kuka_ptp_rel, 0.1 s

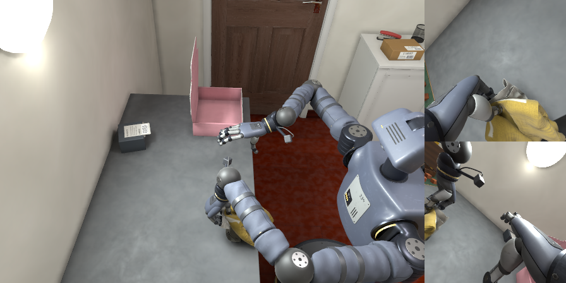R joints 85 78 -69 138 49 -60 59, 501 -234 976, 46 10 -88, 86 18 48, 96, tips 15 -37 106, 22 130 107, 4 130 108, -13 131 105, -30 123 86. L joints 99 13 -92 77 90 -88 61, 548 -8 878, -46 2 -89, -89 4 46, 2, tips 14 -33 125, 21 -50 125, 3 -50 126, -13 -47 122, -28 -49 109. Torso joints 533. Base. Camera 603 636 1879, -1 -71 -70, -100 0 1

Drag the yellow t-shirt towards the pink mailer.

R: GRIP(95.6)
L: PTP_REL {A1 -0.77, A2 -0.64, A3 -0.12, A4 -1.93, A5 0.05, A6 0.17, A7 -1.37}
L: GRIP(0.0)
